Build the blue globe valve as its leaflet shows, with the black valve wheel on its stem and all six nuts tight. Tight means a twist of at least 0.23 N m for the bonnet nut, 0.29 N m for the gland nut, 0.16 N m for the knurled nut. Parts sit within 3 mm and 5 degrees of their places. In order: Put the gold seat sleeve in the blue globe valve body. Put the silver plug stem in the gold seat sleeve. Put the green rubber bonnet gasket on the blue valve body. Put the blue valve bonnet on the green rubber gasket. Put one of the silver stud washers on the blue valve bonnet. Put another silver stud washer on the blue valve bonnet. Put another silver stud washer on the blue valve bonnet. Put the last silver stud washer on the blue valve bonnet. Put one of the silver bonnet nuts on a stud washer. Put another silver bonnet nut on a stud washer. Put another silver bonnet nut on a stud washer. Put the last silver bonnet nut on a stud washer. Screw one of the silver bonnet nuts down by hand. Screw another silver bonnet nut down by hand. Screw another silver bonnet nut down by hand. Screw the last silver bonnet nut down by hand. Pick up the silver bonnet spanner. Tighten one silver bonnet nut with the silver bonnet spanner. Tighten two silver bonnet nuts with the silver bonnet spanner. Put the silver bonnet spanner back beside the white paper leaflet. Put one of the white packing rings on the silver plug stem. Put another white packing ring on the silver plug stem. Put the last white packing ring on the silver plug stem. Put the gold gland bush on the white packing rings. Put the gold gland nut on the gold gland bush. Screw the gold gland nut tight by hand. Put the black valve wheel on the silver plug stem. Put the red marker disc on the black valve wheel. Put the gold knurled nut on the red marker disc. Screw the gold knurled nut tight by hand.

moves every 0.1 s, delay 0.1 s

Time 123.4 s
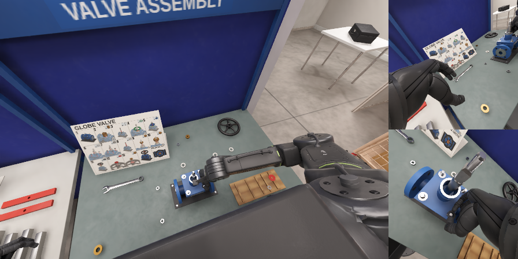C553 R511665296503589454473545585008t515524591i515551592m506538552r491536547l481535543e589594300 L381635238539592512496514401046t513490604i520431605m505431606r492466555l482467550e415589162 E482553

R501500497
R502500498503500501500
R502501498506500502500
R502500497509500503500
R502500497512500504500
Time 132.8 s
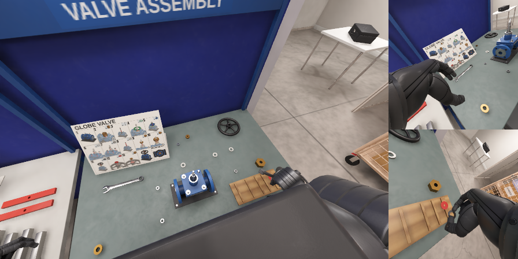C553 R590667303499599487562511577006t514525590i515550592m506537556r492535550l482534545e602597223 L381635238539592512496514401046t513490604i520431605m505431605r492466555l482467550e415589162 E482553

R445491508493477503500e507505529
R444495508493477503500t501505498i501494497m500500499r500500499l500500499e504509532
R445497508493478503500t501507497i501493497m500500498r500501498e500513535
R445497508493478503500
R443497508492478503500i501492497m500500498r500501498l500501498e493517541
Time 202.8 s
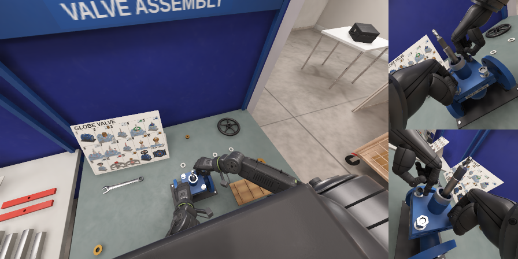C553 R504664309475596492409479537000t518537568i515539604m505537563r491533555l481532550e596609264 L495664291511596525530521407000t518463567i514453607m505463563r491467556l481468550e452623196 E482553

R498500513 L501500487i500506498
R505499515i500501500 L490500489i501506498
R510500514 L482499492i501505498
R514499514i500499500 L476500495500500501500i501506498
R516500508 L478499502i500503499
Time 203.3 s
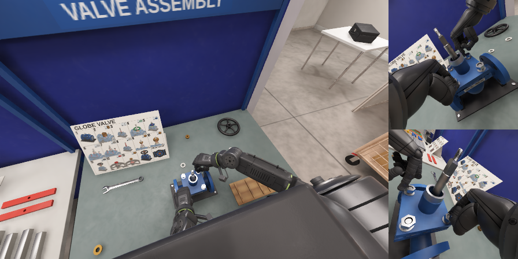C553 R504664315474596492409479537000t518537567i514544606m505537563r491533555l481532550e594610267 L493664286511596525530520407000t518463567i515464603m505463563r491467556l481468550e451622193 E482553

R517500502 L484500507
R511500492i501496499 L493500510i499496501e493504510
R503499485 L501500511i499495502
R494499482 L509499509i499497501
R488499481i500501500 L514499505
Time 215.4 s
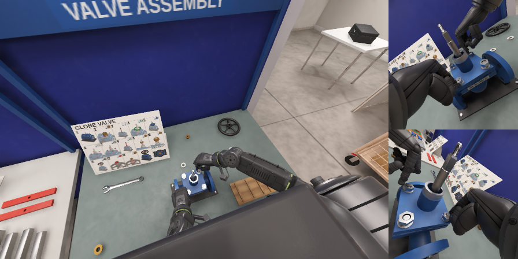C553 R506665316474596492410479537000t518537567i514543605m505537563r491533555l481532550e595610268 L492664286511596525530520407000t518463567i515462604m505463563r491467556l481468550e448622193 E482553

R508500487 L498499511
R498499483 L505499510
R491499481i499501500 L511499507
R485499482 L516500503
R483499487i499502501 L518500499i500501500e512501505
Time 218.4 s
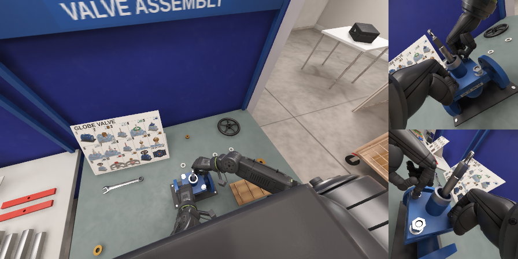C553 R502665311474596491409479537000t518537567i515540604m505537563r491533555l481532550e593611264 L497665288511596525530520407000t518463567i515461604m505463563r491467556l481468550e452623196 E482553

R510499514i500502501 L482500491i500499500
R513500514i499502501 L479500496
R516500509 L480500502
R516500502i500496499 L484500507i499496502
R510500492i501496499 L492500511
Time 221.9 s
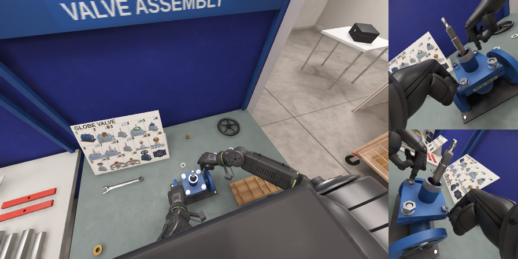C553 R510665316474596492409479537000t518537568i515538604m505537563r491533555l481532550e597607268 L488665289511596525530520407000t518463567i514459605m505463563r491467556l481468550e445623194 E482553

L515499505
Ri500501500 L518499500
L519500497
L516500492i501503499
Ri500501500 L512499487i501504499
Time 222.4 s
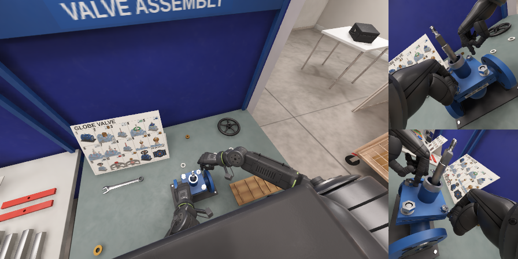C553 R510665316475596492409479537000t518537568i515537604m505537563r491533555l481532550e597607268 L495665290510596525530520407000t518463567i514455606m505463563r491467556l481468550e451624197 E482553

L501499486
L490499487i500504499
L482500492i500502499e483498493
L477500496e481499496
L478500502i500498501e483500500
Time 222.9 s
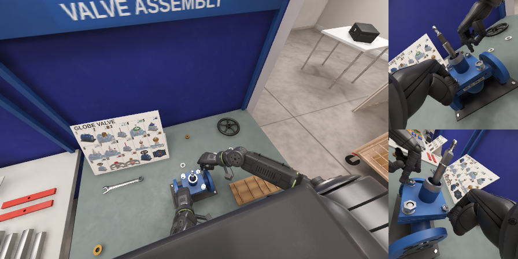C553 R509665316474596492410479537000t518537568i515537604m505537563r491533555l481532550e597607268 L493665286511596525530520407000t518463567i515464603m505463563r491467556l481468550e449623194 E482553

L482500507i499497501e488501504
L492500511i500499501
L501500512i500499500
L510499509
L515499505
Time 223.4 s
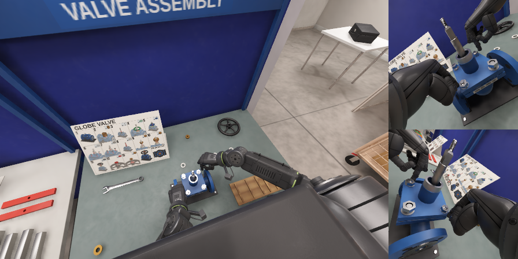C553 R510665316474596492409479537000t518537568i515537604m505537563r491533555l481532550e597607268 L489665290511596525530520407000t518463567i515460604m505463563r491467556l481468550e445623195 E482553

L518499500i499497501
L518500497i500502500
L516500492i501505499
L512500488i501509497
L501499486i501507498
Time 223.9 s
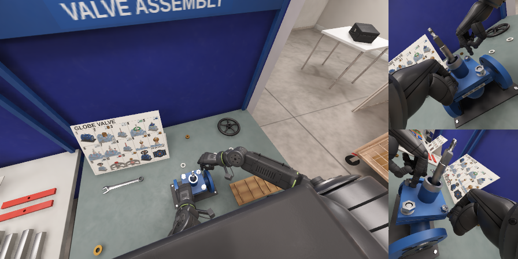C553 R510665316474596492409479537000t518537568i515537604m505537563r491533555l481532550e597607268 L496665289510596525530520407000t518463567i514457605m505463563r491467556l481468550e451624197 E482553

L490499488
L482500492i500499500
L479500496e482499496
L479500502i500498501
L482500506
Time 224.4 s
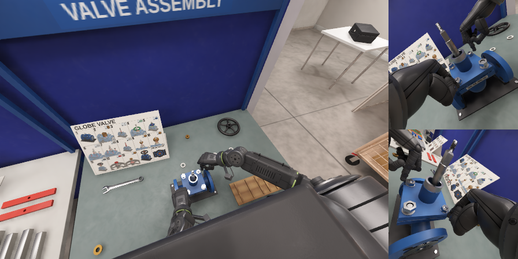C553 R510665316474596492409479537000t518537568i515537604m505537563r491533555l481532550e597607268 L491665286511596525530520407000t518463567i515463603m505463563r491467556l481468550e448622193 E482553

L488500506
Li499498501
hold
hold
L502499505i500499500
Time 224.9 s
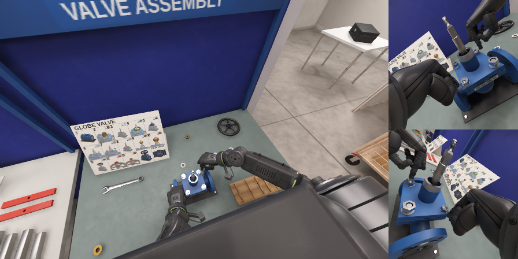C553 R510665316474596492409479537000t518537568i515537604m505537563r491533555l481532550e597607268 L488665288511596525530520407000t518463567i515460604m505463563r491467556l481468550e444623194 E482553

L505499510
L509499510
L514500505
L517500501i500499500
L519500497
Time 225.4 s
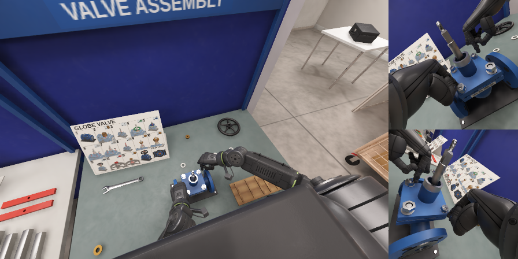C553 R510665316475596492409479537000t518537568i515537604m505537563r491533555l481532550e597607268 L491665291510596525530520407000t518463567i514459605m505463563r491467556l481468550e448624197 E482553

L517500492i500501500
L513499486i500502499
L502499485i500502499
L490499487
L481500492i500502500e483498493
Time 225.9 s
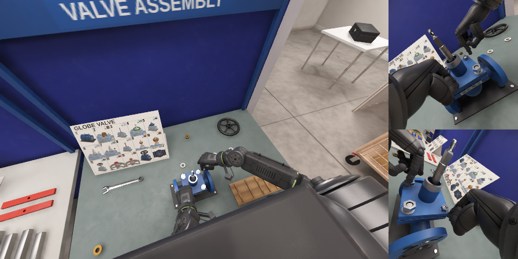C553 R509665316474596492410479537000t518537568i515537604m505537563r491533555l481532550e597607268 L496665288510596525530520407000t518463567i515460604m505463563r491467556l481468550e451623195 E482553

L477500496i500499501e481498496
L478500502i500498501e483500500
L483500507i499497501e489501504
L492501511i499497501e497503508
L501500512e504504511
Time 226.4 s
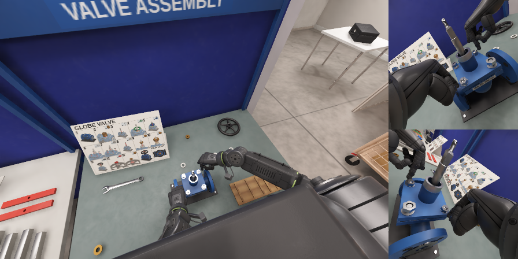C553 R510665316474596492409479537000t518537568i515537604m505537563r491533555l481532550e597607268 L488665288511596525530520407000t518463567i515461604m505463563r491467556l481468550e445623194 E482553

L509500509e510503510
L514499505e513502507
L517499501e514501504
L518499497e514501502
L517499492e511499498
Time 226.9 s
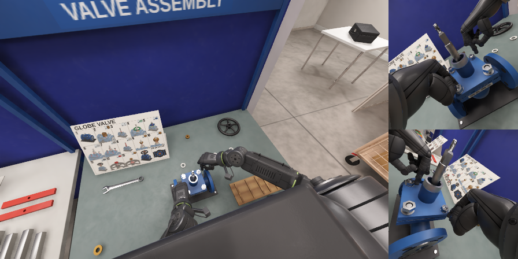C553 R510665316474596492409479537000t518537568i515537604m505537563r491533555l481532550e597607268 L493665291510596525530520407000t518463567i514456606m505463563r491467556l481468550e449624197 E482553

L512500488i501503499
L502500486i501504499
L490500487i501504499
L482499491i500502499
L476500495i500502499
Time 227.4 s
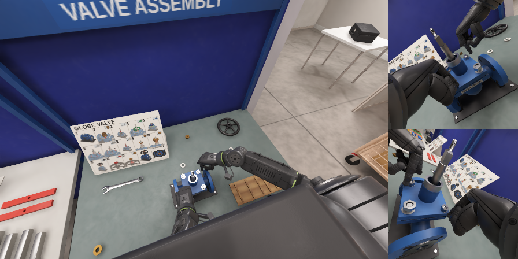C553 R509665316474596492410479537000t518537568i515537604m505537563r491533555l481532550e596607268 L495665287511596525530521407000t518463567i515461604m505463563r491467556l481468550e449623195 E482553

L476501501
L481500506i499496502
L492500511
L502499513
L510500510
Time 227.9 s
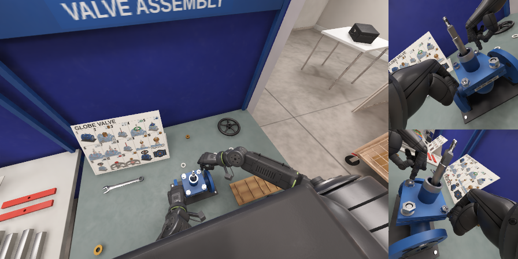C553 R510665316475596492409479537000t518537568i515537604m505537563r491533555l481532550e598607268 L488665289511596525530520407000t518463567i514460605m505463563r491467556l481468550e445623194 E482553

L515500505
L517499500
L518499497
L516499492e509500499
L512500487i501504499
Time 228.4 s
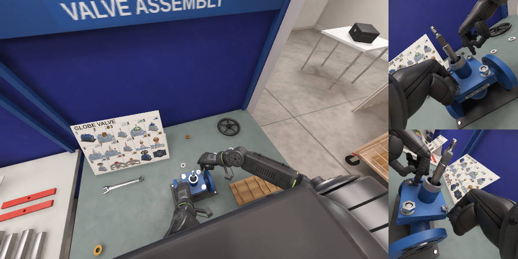C553 R510665316475596492409479537000t518537568i515537604m505537563r491533555l481532550e597607268 L494665291510596525530520407000t518463567i514455606m505463563r491467556l481468550e450624197 E482553

L501500485i501505498
L490500488i501504499
L482499492
L478500496i499498501
L479500502
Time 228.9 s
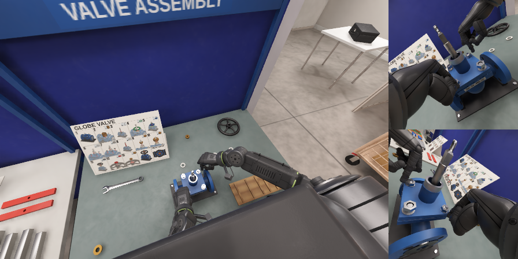C553 R509665316474596492409479537000t518537568i515537604m505537563r491533555l481532550e597607268 L493665287511596525530520407000t518463567i515464603m505463563r491467556l481468550e448623194 E482553

L482500506
L489500505i500498501
hold
hold
hold
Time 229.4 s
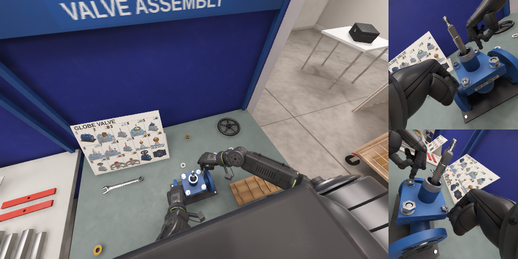C553 R510665316474596492409479537000t518537568i515537604m505537563r491533555l481532550e597607268 L487665288511596524530520407000t518463567i515460605m505463563r491467556l481468550e444623194 E482553

R500485499500504500500e503499493 L500487502501503500500
R500471497499509501500 L500477506501508500500
R501461491498519502500 L498474515500518500500
R503462483497529503500e502506445 L496479524500528500500e453503539
R507478471497535504500i500501500e489512415 L493488531500534500500e440499554
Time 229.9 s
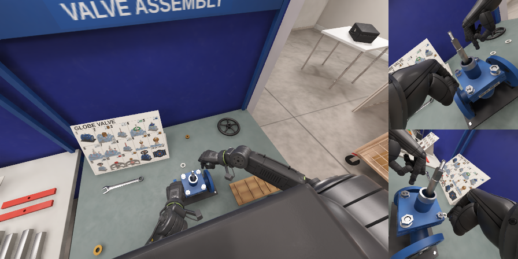C553 R510656314472596494416479550000t518537568i515537604m505537563r491533555l481532550e599606264 L487658291514596523518521404000t518463567i515460605m505463563r491467556l481468550e440623197 E482553

R511498461497538504500 L490496534501537500500e434491562
R514514455497538504500 L487503535500537500500
R515522456497536503500 L486506534500536499500
R512524464497530502500 L487510529500532499500
R508522475498522501500e458489443 L489512522500526499500
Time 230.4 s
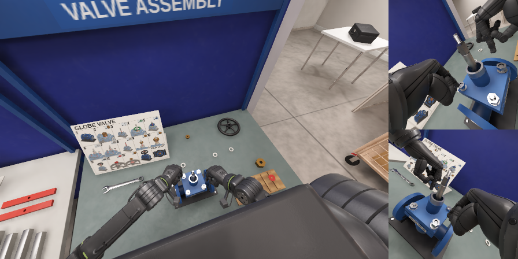C553 R515657299465594506456478587000t518537568i515537603m505537563r491533555l481532550e588609222 L485658306523596513464521409000t518463567i515460605m505463563r491467556l481468550e415619223 E482553

R504516486499513500500e476493471 L492511514500516499500
R503510493e492496490 L496507508
Re500499498 L499503504
hold
R500500498
